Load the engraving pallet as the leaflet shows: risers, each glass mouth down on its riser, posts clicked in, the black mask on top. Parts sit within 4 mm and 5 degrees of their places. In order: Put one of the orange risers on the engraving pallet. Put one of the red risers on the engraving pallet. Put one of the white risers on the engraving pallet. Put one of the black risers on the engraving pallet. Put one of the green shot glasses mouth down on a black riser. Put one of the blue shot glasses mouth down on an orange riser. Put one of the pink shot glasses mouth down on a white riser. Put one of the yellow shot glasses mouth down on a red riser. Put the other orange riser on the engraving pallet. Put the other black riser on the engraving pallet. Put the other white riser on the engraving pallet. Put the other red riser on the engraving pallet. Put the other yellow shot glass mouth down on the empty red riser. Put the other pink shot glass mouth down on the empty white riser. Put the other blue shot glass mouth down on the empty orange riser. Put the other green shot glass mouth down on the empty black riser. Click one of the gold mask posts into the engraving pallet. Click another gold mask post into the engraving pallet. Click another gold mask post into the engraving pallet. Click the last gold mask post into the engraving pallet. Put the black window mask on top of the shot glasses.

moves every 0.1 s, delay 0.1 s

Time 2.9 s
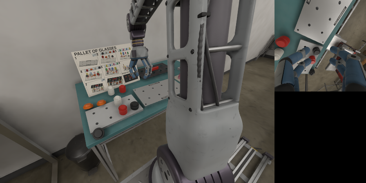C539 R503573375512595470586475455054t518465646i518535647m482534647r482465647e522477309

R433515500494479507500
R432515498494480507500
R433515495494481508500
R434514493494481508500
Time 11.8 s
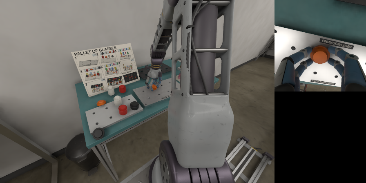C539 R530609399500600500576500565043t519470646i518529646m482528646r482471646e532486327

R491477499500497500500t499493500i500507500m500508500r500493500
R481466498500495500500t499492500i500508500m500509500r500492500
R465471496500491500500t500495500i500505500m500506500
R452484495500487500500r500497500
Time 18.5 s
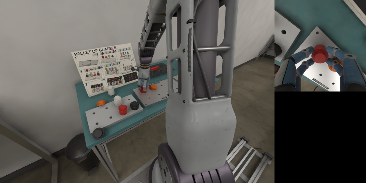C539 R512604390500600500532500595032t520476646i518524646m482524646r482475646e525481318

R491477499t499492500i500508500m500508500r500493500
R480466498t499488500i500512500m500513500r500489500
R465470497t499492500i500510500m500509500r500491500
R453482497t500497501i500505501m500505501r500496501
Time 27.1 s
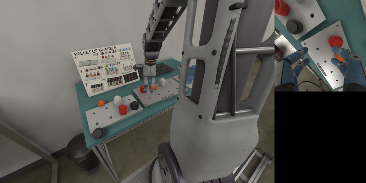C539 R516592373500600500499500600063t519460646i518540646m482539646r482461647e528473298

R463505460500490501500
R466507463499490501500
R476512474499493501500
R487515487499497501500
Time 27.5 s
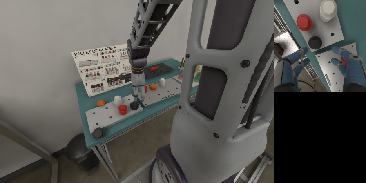C539 R500594356501600501483499599063t519460646i518540646m482539646r482461647e526471288

R496513495
R499508499
R500504500500500500500
hold
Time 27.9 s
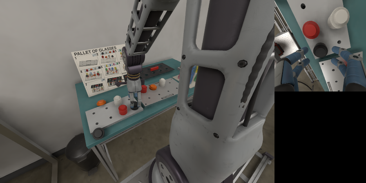C539 R497599352500600500480500598063t519460646i518540646m482539646r482461647e524471290

hold
hold
R501507501t500503500i500497500m500497500r500504500
R501513501t500507500i500493500m500493500r500507500
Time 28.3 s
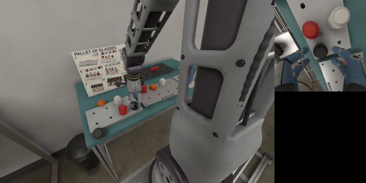C539 R497600353500600500480500598063t519461646i518540646m482539646r482461647e524471290

R501516501t500510500i500490500m500490500r500510500
R500516500t500511500i500489500m500489500r500511500
R500513500t500504500i500494499m500494499r500507499
R500508500t500515496i500478494m500478494r500522493
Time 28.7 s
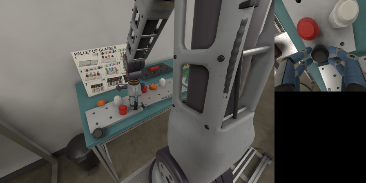C539 R497607353500600500480500598041t519472646i518529646m482529646r482472647e522473295

Rt500501500i500499500m500499500r500502500
Rt500505499i500493499m500493499r500508498
Rt500518494i500475491m500475491r500527490
Rt500529487i500459480m500460480r500542479
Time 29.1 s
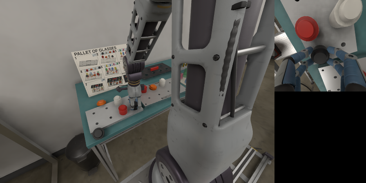C539 R497608353500600500480500598035t519474646i518526646m482525646r482475646e521473297

R500500500t499527488i500461481m500462481r500540480
R500494500t499523491i500466485m500466485r500535484
R501486501t499520492i500469487m500470487r500531486
R507476507500499500500t499518494i500472489m500473489r500529489
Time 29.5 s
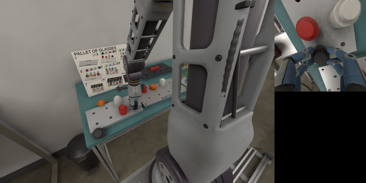C539 R497606353500600500480500598032t519476645i518524645m482524645r482476645e522473296

R515470514500498500500t499517494i500474490m500474490r500527490
R526474524500497500500m500475490r500526490
R534482532500496500500t499516494i500476491m500476491r500525490
R539487536500496500500t499515495m500477492r500525491
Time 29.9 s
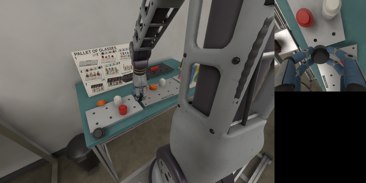C539 R505595361500600500477500597033t519476645i518524645m482524645r482476646e526471291

R540489536500496499500i500477492m500478492r500524491
R539491537500496499500
R539492537500495499500
R540492536500495499500
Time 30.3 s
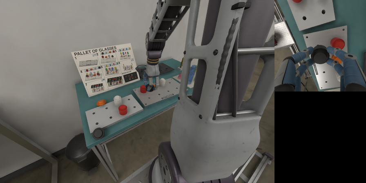C539 R522591377499600500471500596033t519476646i518525645m482524646r482476646e530473299

R540492536501496499500i500478492
R539492537501496500500t499514495m500479492r500523491
R539493536500496500500r500523492
R539493536500496499500
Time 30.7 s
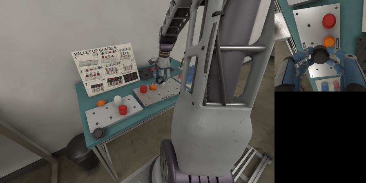C539 R540587393499600500464500593033t519476646i518525645m482524646r482476646e535477309

R539495536501496499500
R539501537501496499500
R538509535500496500500t499515495i500477492m500478492r500524491
R532523530500496500500
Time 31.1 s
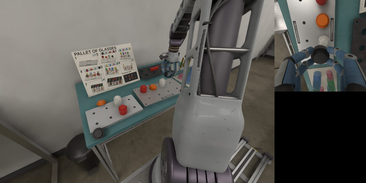C539 R557587409500600500459500591033t519476646i518525645m482524646r482476646e542483322

R524534523501497499500
R513534513
R505526504
R500516500
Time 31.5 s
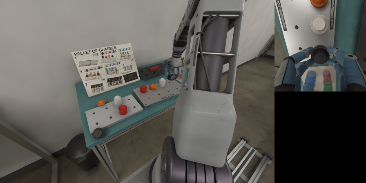C539 R566600417500600500456500590033t519476646i518525645m482524646r482476646e548492335

R500508500
R500503500
Ri500478492r500523491
hold
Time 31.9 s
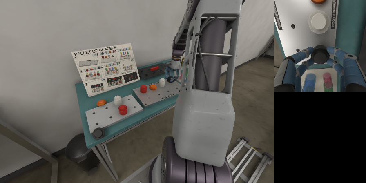C539 R566603417500600500456500590033t519476646i518525645m482524646r482476646e548494336

hold
R499505500
R498510500
R499511500
R500509500
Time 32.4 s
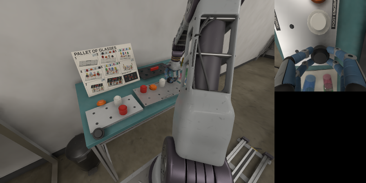C539 R566605417500600500456500590033t519476646i518525645m482524646r482476646e548495337

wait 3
Rt500511497i500483495m500483495r500518495
Rt500504499i500494499m500494499r500506499
Rt500499500i500501500m500501500r500499500
R500500500
hold
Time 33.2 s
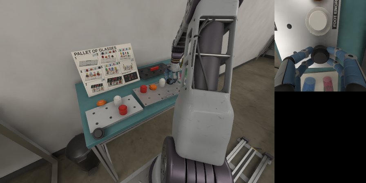C539 R566607417500600500455500590037t519474646i518527646m482526646r482474646e548495338

R500498500t500499500i500501500m500501500r500500499
R500489500t500497500i500502500m500502500r500498500
R500478500t499494500i500505500m500506500r500494500
R500466500i500506500m500506500r500494500
R500459500i500504500
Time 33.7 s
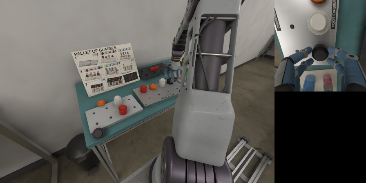C539 R566603417500600500456500590043t519470646i518529646m482528646r482471646e548494336

R500461499i500502501r500498501
R500469500t500500501
R500482500m500500501
hold
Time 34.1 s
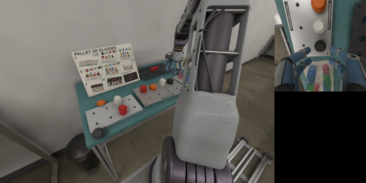C539 R566587417500600500456500590050t518467646i518533647m482533646r482467647e547489331

hold
hold
R500500500
B500495502
B500486505
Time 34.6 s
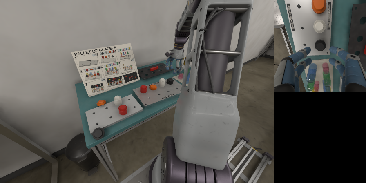C539 R565585417500600500456500590050t518468647i518533647m482533647r482467647e546489330

B500475509
B500466513
B499457516
B498449518
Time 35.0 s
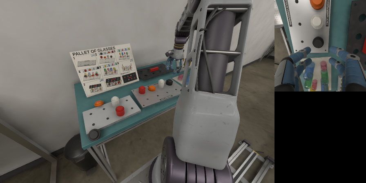C539 R566585417500600500456500590050t518468647i518533647m482533647r482467647e546489330

B498443521
B497439523
B495435524
B494433525
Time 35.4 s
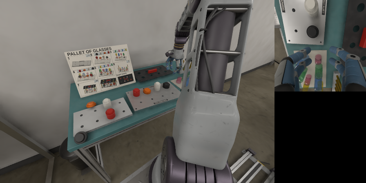C539 R566585417500600500456500590050t518468647i518533647m482533647r482467647e547489330

B493432525
B491434525
B490437524
B490441522
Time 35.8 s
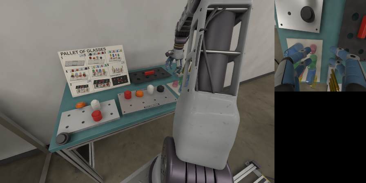C539 R565585417500600500456500590050t518468647i518533647m482533647r482467647e546489330

B490446520
B491453517
B492462515
B493471512
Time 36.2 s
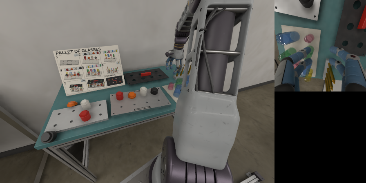C539 R565585417500600500456500590050t518468647i518533647m482533647r482467647e546489330

B495480508
B497489504
hold
hold
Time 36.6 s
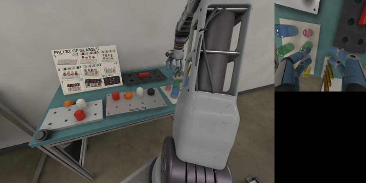C539 R565585417500600500456500590050t518468647i518533647m482533647r482467647e546489330

hold
hold
hold
R505504492t500501500i500498500m500499500r500502500
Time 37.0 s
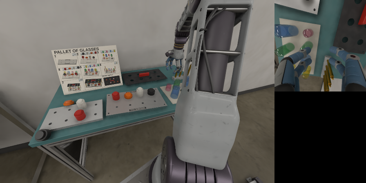C539 R565585417500600500456500590050t518468647i518533647m482533647r482467647e546489330

R511508483
R516512476500499500500
R518514473
R515511478500499500500
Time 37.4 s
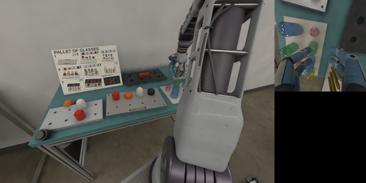C539 R571589409500600500455500589047t518468647i518532647m482532647r482468647e548487327

R509507487
R504504494
R502502497
R501502499
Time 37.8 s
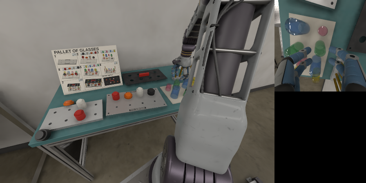C539 R574592404500600500454500589047t518468647i518531647m482532647r482469647e550485323

hold
R500501500
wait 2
R500511500t500504500i500496500m500496500r500504500
R499520500t500508500i500492500m500492500r500507500
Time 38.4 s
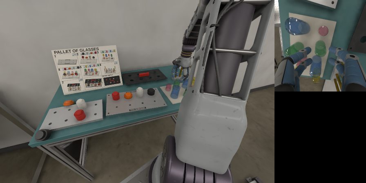C539 R574592403500600500454500589047t518468647i518531647m482532647r482469647e550485324

R499520501t500510500i500490500m500490500r500510500
R500514500t500506500i500494500r500506500
R500508500t500506500i500494500m500494500r500506500
Rt500504499i500495499m500495499r500505499
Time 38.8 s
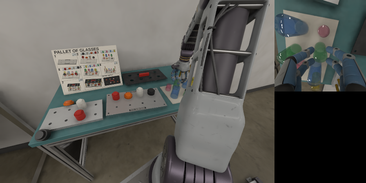C539 R574600404500600500454500589029t518478647i518523647m482523647r482477647e551487327

Rt500515494i500479492m500479492r500521492
Rt500523489i500468484m500467484r500532484
R500498500t500519491i500474487m500473487r500526487
R500487500t500513495i500481492m500481492r500519492
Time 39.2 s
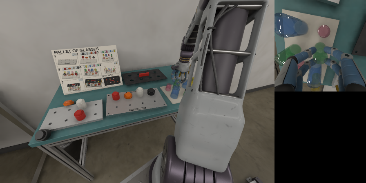C539 R574601403500600500454500589018t519483645i518517646m482517646r482483645e551488327

R499474500t499511496i500482493m500482493r500518493
R494463498m500483493r500517493
R485460494r500518493
R470469488t499513495i500480492m500481492r500520492
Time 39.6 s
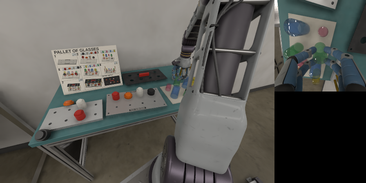C539 R573591403500600500454500589018t519483645i518517646m482517646r482483645e549485322

R457484484t499514494i500479490m500479490r500521491
R451493482t499515494i500478490m500478490r500522490
R450496481t499514494i500479491m500479491r500521491
R450498481
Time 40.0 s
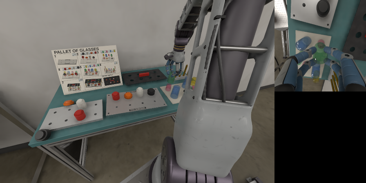C539 R556582397501600500454500589018t519483645i518517646m482517646r482483645e541478313

R450499481m500480491r500520491
R450502481
R453504483
R467508488
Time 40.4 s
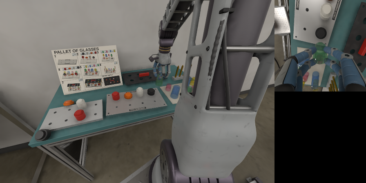C539 R534582388501600500454500589018t519483645i518517646m482517646r482483645e533475305

R482512493
R492510497
R498506499
R501503500
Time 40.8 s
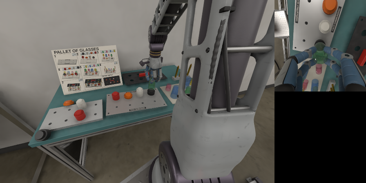C539 R524586385501600500454500589018t519483645i518517646m482517646r482483645e530475304

R500502500
hold
R500500500
Ri501480491m501480491r501520491
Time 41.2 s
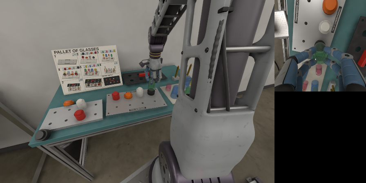C539 R524587385500600500454500589018t519483645i518517646m482517646r482483645e530475304

hold
R500501500
R501505500
R501509499
R501510499
R500509500
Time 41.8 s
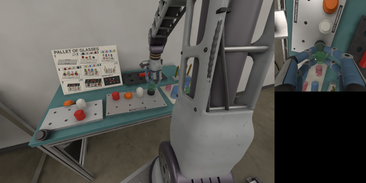C539 R525589384500600500454500589018t519483645i518517646m482517646r482483645e530475305

hold
R500501500
Rt499513495i501479491m501480491r501520491
Ri501479491m501480491r501521491
R500501500t499510496i501484494m501484494r501516494
R500500500t500504499i500494498m500494498r500506498
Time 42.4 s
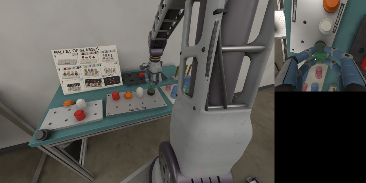C539 R525591384500600500454500589019t519483646i518518646m482518646r482482646e530476306

Rt500499500i500501500m500501500r500499500
hold
R500499500
R500498500t500499500i500501500m500501500r500499500
R501493501t500497500i500503500m500503500r500497500
R506480502t499492500i500508500m500508500r500492500
R513470504t499488500i500512500m500512500r500488500
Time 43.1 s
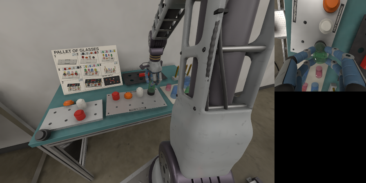C539 R525590385500600500454500589024t519480646i518520646m482520646r482480646e530475306

R528476509t499489500i500511500m500511500r500489500
R542488515
R549497516
R549502516t500500501r500499501
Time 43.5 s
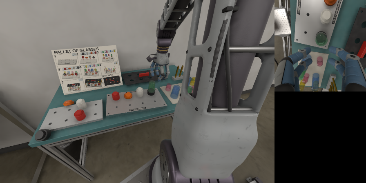C539 R536581388500600500454500589049t518467646i518532646m482532646r482468646e534475304

R549504517i500500501
R550504517
R550504517
R550504517
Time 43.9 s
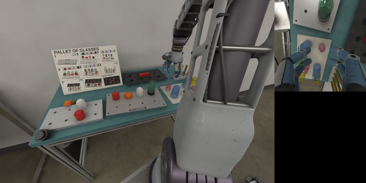C539 R558582396500600500454500589050t518467647i518533647m482533646r482466647e542478312

R550504516
R550504516
R548505516
R545508515
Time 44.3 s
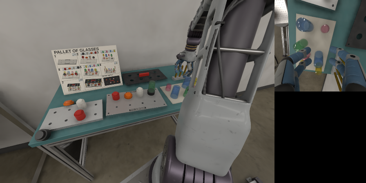C539 R580583403500600500454500589050t518467647i518533647m482533646r482467647e551484321

R531512511
R515515505
R504512502
R501507500
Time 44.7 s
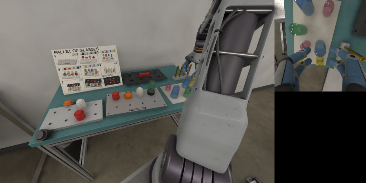C539 R594588408500600500454500589050t518467647i518533647m482533646r482467647e559490328

R499503500
R499501500
R500501500
hold
